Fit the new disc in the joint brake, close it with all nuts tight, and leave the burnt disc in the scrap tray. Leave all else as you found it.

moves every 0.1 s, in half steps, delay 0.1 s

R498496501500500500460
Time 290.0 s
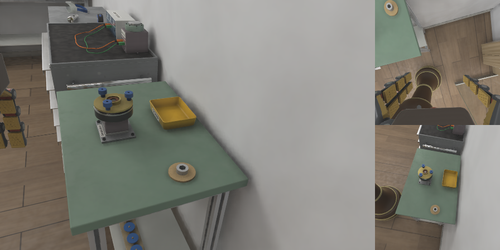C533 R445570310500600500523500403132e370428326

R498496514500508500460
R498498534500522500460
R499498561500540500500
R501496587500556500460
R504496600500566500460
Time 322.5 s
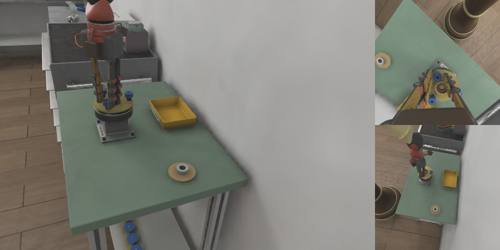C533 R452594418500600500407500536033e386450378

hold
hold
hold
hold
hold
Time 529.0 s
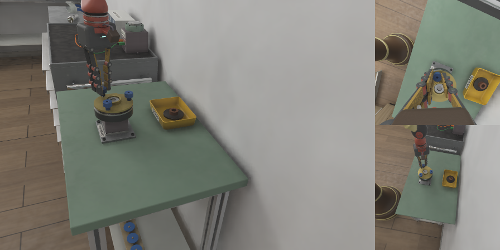C533 R443594437500600501574499568022e382453387

R495500496501612502500
R495500496501612502500
R495500496500612503500
R495500496500612503500
R495498496500612503500
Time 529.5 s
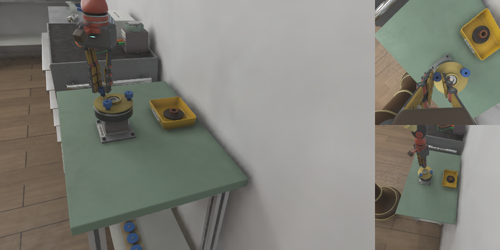C533 R443594437501600500598500481022e382453387

R495498496500612503500
R495498496501610502500
R494498499501610502500
R494498499501612502500
R494498499501612502500
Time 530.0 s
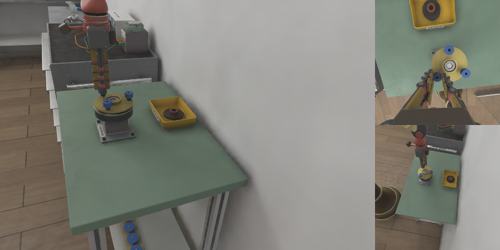C533 R443594437501600500525500403022e382453387

R496498498501612502500
R496498498501612502500
R496498498501612502500
R497498500501612502500
R497498500501612502500
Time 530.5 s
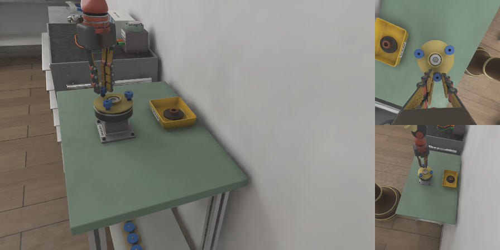C533 R443594437500600500429500429022e382453387

R497498500500612500500
R497498500500612500500
R497498500500612500500
R499498498500610500500
R499498498500604500511
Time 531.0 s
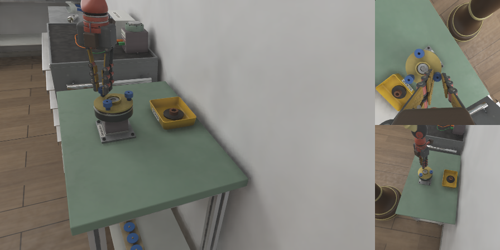C533 R443594437500600500403500525022e382453388

R499498498500566500500
R499498498500524500500
hold
hold
R498496497
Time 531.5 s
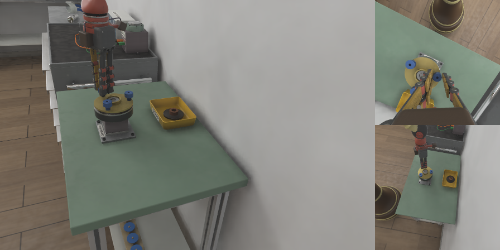C533 R443595437500600500420500560031e382453388

R496496495502492499500
R498496497502454499500
R498494497500414500500
R499494498500394500500
R499496498500390500500
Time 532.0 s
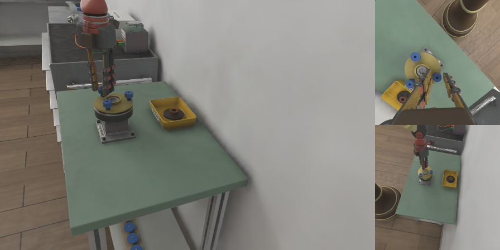C533 R443595437500600500402500521033e382453388

R500498497500388500500
R498496497500388500500
R498496497503390500500
R498496497503390500500
R499496496500390500500
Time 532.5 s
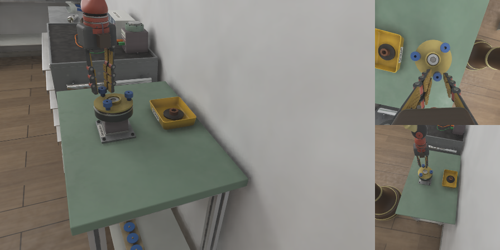C533 R443595437500600500425500433033e382453387

R500496497499390498500
R499496498500388500500
R498496497500388500500
R498496497502390499500
R498496497502390499500
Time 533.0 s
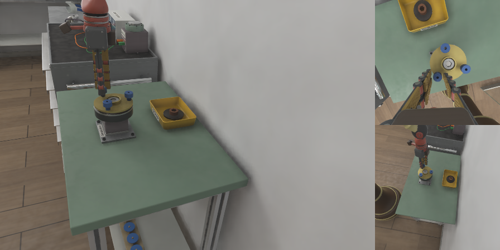C533 R443595437500600500520500402033e382453388

R498496497500390500500
R499496498500390500500
R499496498500388500500
R498496497502388499500
R498496497502390499500
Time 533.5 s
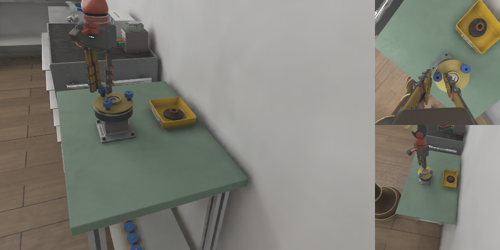C533 R443595437500600500595500468033e382453388

R498496497500390500500
R499496498500390500500
R499498498502390499500
R498496497502388499500
R496496495500388500500
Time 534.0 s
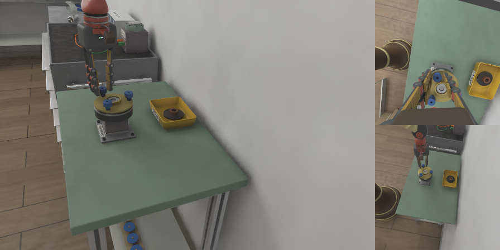C533 R443595437500600500576500565033e382453387

R498496497500390500500
R499496498502398499500
R499496498502436499500
R498496497500476500500
hold
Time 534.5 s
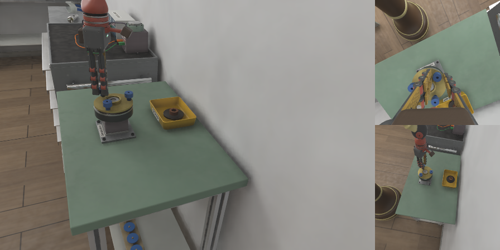C533 R443595437500600500495500600033e382453387

R498496497500500500467
hold
hold
hold
hold
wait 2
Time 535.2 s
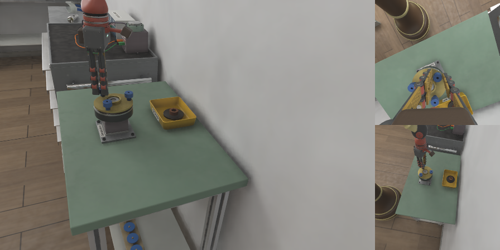C533 R443595437500600500494500600026e382453388

hold
hold
hold
hold
hold
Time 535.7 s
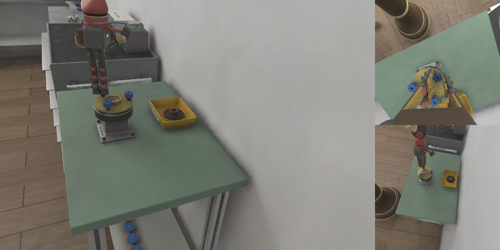C533 R443595437500600500494500600023e382453387

R499496496500548500500
R499496496500594500500
R499496496500610500500
R499496496500610500500
R498496497500610500500
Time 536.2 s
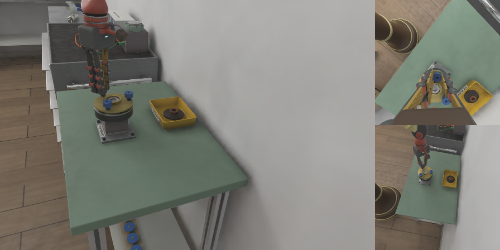C533 R443595437500600500538500593022e382453387

R498496497498612501500
R496496495498612501500
R496496495500612500500
R496496495500610500500
R496496495498610501500
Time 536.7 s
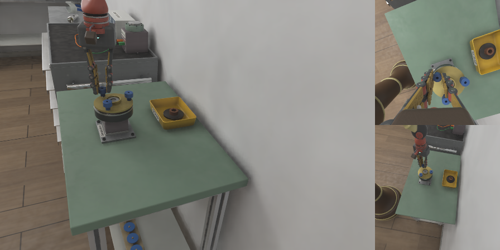C533 R443595437500600501600500504022e382453387

R496496495500612503500
R495496496501612502500
R495496496500612500500
R496496498500610503500
R496496498500610503500
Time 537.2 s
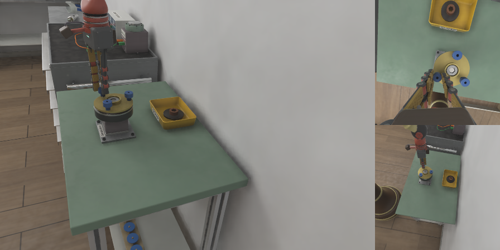C533 R443595437501600500554500416022e382453387

R496496498500612500500
R496496498500612500500
R496496498501610502500
R496496498501610502500
R497496500500612500500
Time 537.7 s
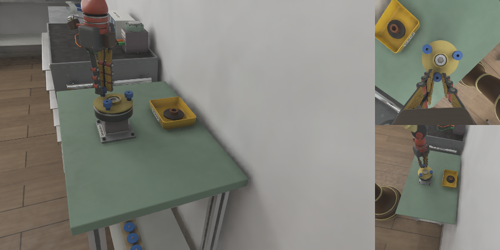C533 R443595437500600500455500411022e382453387

R497496500500612500500
R497496500500610500500
R497496500501610502500
R499496498501612502500
R499496498500612500500
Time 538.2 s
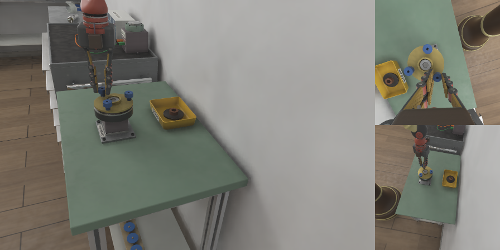C533 R443595437500600500400500494022e382453387

R499496498500604500511
R499496498500564500500
R499496498500522500500
hold
hold
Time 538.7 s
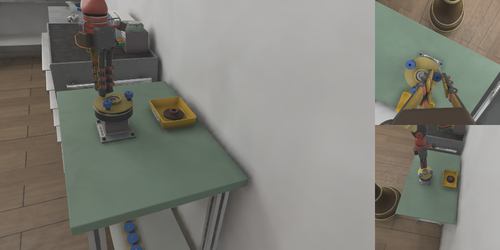C533 R443595437500600500420500560026e382453388

hold
R498496497500492500500
R498496497500454500500
R498496497500414500500
R498496497500394500500
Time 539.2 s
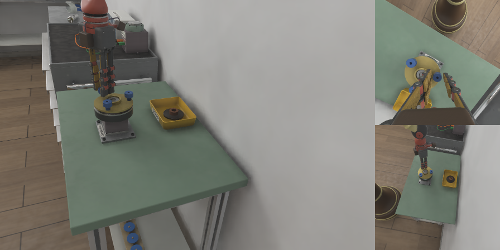C533 R443595437500600500412500548033e382453388

R498496497501390502500
R499496498503388500500
R500496497502388499500
R499496496500390500500
R498496497500390500500
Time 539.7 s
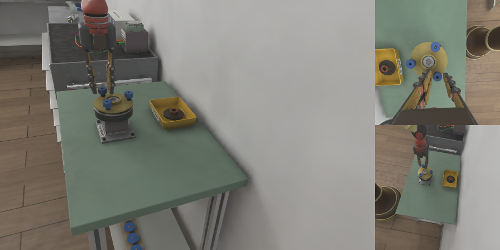C533 R443595437500600500413500450033e382453387

R498496497502390499500
R498496497502388499500
R498496497500388500500
R499496498500390500500
R499496498500390500500
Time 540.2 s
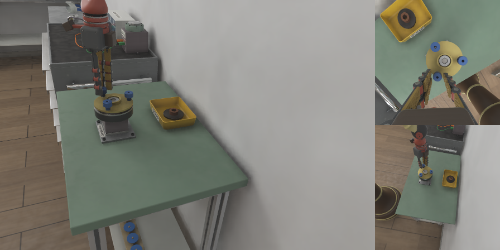C533 R443595437500600500499500400033e382453387

R498496497502390499500
R498496497502390499500
R499496496500390500500
R499496496500388500500
R498498497502388499500
